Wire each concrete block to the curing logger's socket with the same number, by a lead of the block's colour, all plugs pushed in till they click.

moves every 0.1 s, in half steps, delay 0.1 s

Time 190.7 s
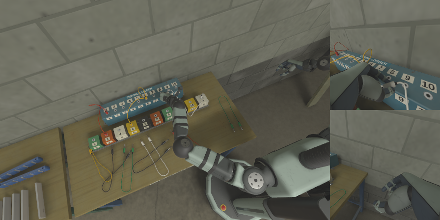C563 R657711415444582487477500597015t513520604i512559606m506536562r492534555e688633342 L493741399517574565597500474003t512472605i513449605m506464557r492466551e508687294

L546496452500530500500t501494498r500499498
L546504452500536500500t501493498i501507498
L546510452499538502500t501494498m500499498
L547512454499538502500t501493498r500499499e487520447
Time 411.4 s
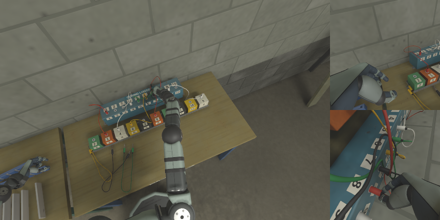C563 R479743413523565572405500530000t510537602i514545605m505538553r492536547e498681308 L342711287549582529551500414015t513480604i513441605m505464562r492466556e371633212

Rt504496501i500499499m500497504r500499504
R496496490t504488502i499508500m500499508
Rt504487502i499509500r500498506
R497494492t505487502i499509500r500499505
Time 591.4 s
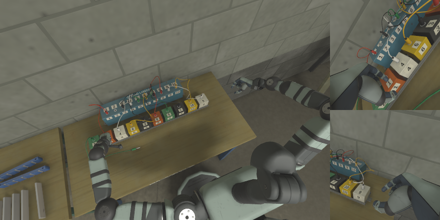C563 R587713389444582486476500597016t513520604i512559605m506537563r492534555e637639313 L409748322505600498531497405016t513481604i513441605m505464563r492466555e435689237

L533532483513504464500
L528536484513504464500
L526540485513502464500
L522542488513502464500
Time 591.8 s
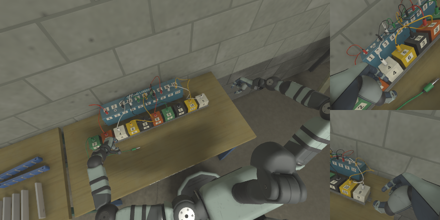C563 R587713389444582486476500597016t513520604i512559605m506537563r492534555e637639313 L414755320528596506529498404016t513481604i513441605m505464563r492466555e434693232

L519544490513502464500
L516546492513502462500
L511548494513502462500
L508542497512504466500
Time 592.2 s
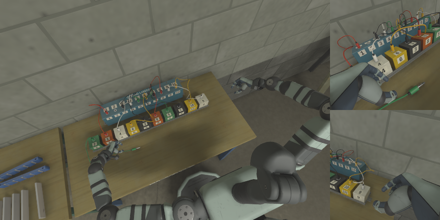C563 R587713389444582486476500597016t513520604i512559605m506537563r492534555e637639313 L418764318553584514527499404016t513481604i513441605m505464563r492466555e434698233

L505532498510504471500
L503520497508502481500
hold
L503498499501500498500
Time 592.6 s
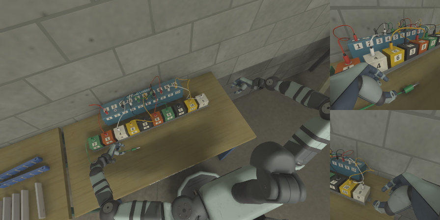C563 R587713389444582486476500597016t513520604i512559605m506537563r492534555e637639313 L419769318564575517526500403016t513481604i513441605m505464563r492466555e434702236

hold
hold
L521504502
L540510503
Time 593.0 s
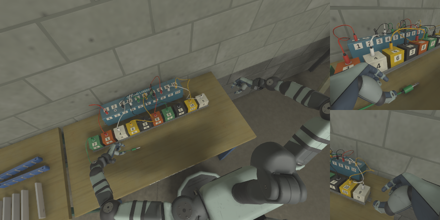C563 R587713389444582486476500597016t513520604i512559605m506537563r492534555e637639313 L421769319565574517526500403016t513481604i513441605m505464563r492466555e434702236

L549518503500498500500
L542524502e503516486
L533530503e503516497
L523532501e503514503
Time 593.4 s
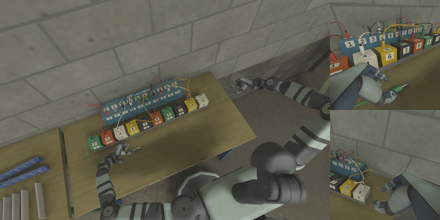C563 R587713389444582486476500597016t513520604i512559605m506537563r492534555e637639313 L430775320565574517526500404016t513481604i513441605m505464563r492466555e435704233

L514526502
L509520499
L504510500
hold
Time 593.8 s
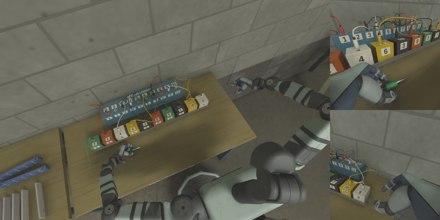C563 R587713389444582486476500597016t513520604i512559605m506537563r492534555e637639313 L431779320565574517526500404016t514481604i513441605m505464563r492466555e435706234

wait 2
Lt499499500i500502500
L502504496t499496500i500505500
hold
L502504496500498500500i500505500
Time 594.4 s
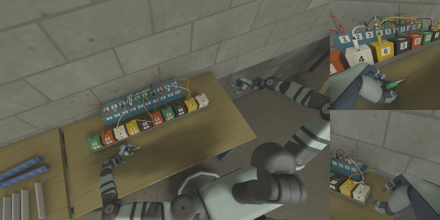C563 R587713389444582486476500597016t513520604i512559605m506537563r492534555e637639313 L431779320565574518526500404014t514480604i513442606m505464563r492466555e435706234

Lt499496500i500506500
Lt498496500i500506500
Li500507500
L502504496t498496500i500508499
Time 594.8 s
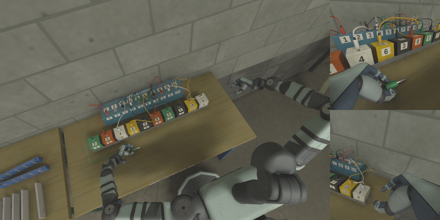C563 R587713389444582486476500597016t513520604i512559605m506537563r492534555e637639313 L431779320565574518527500404008t514476605i513447606m505464563r492466555e435706234

Lt499495500i501508499
Li501508499
Lt499496498i501505498m500500499
Lt499490497i502511496m500500498r500500498
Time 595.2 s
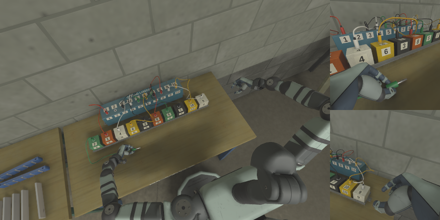C563 R587713389444582486476500597016t513520604i512559605m506537563r492534555e637639313 L431779320565574518527500404004t514475605i514452606m505464563r492466555e435706234

L503502497t499485494i502515493m500500497
L503492497t499484495r500500497
L502478496t500484495i503515494m500500497
L501458498t501486496i503513495r500500498
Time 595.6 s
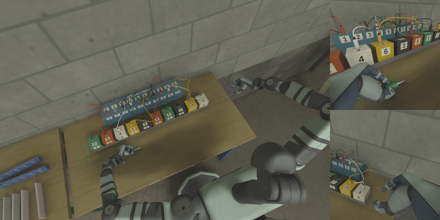C563 R587713389444582486476500597016t513520604i512559605m506537563r492534555e637639313 L431778320565574518527500404003t513474604i513453605m505463560r492466553e435705233

L503444499501502503500t501491498i501508498m500500497r500500498
L503428499501504509500t502493498i498507498m500500497r500500498
L503416499502506516500r500500498
L502404501504506523500t503492498i501509497m500500498r500499498
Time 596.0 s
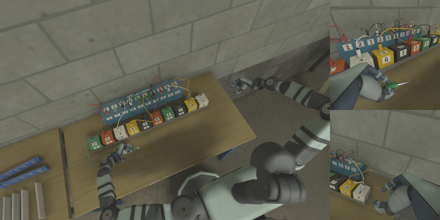C563 R587713389444582486476500597016t513520604i512559605m506537563r492534555e637639313 L431766320562577517526501403003t512474604i513452606m505463556r492466551e435700228

L500396504508508529500t503490497i502510496m500500498
L499394508508510533500t502488497i502511496r500499498
L498396510510510534500t502487496i502512495m500499498
L495398513510508534500t501488496i502510496
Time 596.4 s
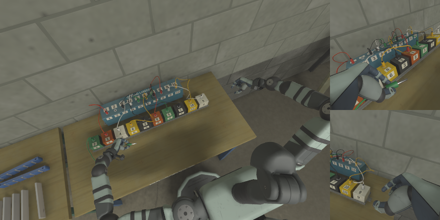C563 R587713389444582486476500597016t513520604i512559605m506537563r492534555e637639313 L430745321545587518518511402003t514474605i514453606m505463554r492465548e435695224

L494402515512508535500t501492498i501507498r500499499
L492406519512508535500
L490410520512508535500t500493498m500500501r500499500
L488410523513506538500r500500501
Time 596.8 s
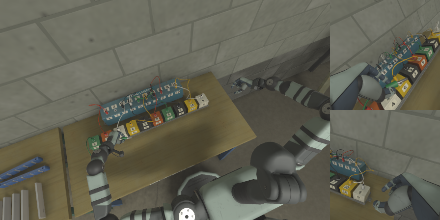C563 R587713389444582486476500597016t513520604i512559605m506537563r492534555e637639313 L427725325523594524508522403004t514474604i514452606m505462553r492464547e435691226

L488412523513504538500
L488412523513504536500e498482525
L488414523513504536500
L488414523511504537500
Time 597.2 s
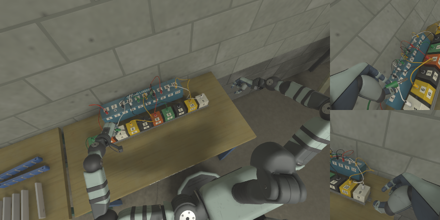C563 R587713389444582486476500597016t513520604i512559605m506537563r492534555e637639313 L424707331499595532497532405004t514474604i514452606m505462554r492464548e435686230

L486410524511504537500
L484410528511504537500
L483412532511502537500
L478416538509502536500
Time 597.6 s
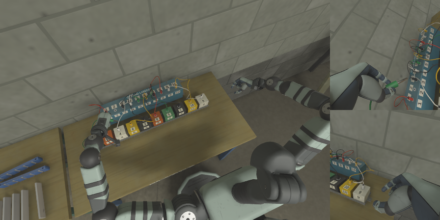C563 R587713389444582486476500597016t513520604i512559605m506537563r492534555e637639313 L418686338472587541483537409004t514474604i514452606m505462554r492464548e436679237

L472422547507502535500t501492498i501508497
L462440562507502535500
L455466572503502534500t501490497i501510496m500500499
L456510577499502530500t501488497i502511496r500500499
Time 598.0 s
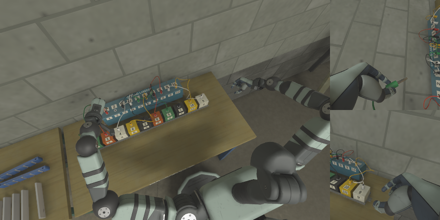C563 R587713389444582486476500597016t513520604i512559605m506537563r492534555e637639313 L410673351452576544472535411004t515474605i513452606m505462554r492464548e440670249

L465546576496502526500t501487496i502512495e511510567
L476576568491502522500t501485495i502513495
L489590558486502518500t501484495i502515494m500500499
L497598549482504517500t501489497i502510497
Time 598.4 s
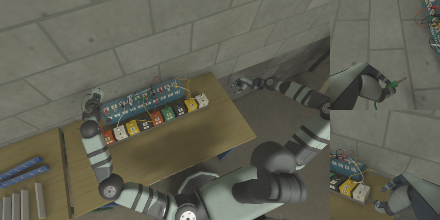C563 R587713389444582486476500597016t513520604i512559605m506537563r492534555e637639313 L403687366441570540465523409003t515473604i513453606m505462553r492464547e442673262

L504600543481506514500t500493498i501507498
L506606539481508514500m500500501
L503606534481508514500r500500501
L504606528487508516500e507546540
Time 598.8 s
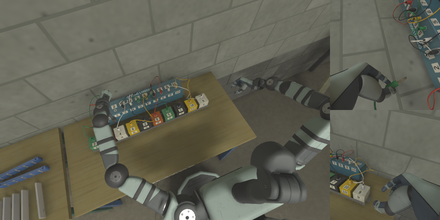C563 R587713389444582486476500597016t513520604i512559605m506537563r492534555e637639313 L404707374436569534460508409004t515474605i513452606m505462553r492464547e445678271

L505606524492510519500
L502598516495508517500
L503584510499504513500
L503568503
